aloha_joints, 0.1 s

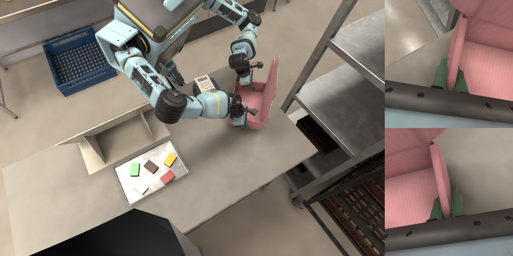R joints 118 22 -120 93 58 -43 68, 595 -73 26, 47 20 -86, 38 -92 -1, 9. L joints 80 31 -78 113 29 -99 95, 504 149 26, 48 20 -85, 38 -92 0, 9. Torso joints 423. Base. Camera 708 -659 1010, -29 37 -88, 81 58 -2
[1.404, 0.549, -1.353, 1.971, 0.511, -1.731, 1.664, 0.08, 2.052, 0.392, -2.102, 1.626, 1.018, -0.757, 1.189, 0.09, 0.423, 0.000, 0.000, 0.000]

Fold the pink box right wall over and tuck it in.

[1.404, 0.549, -1.353, 1.971, 0.513, -1.732, 1.664, 0.07, 2.046, 0.393, -2.099, 1.626, 0.998, -0.759, 1.210, 0.08, 0.423, 0.000, 0.000, 0.000]
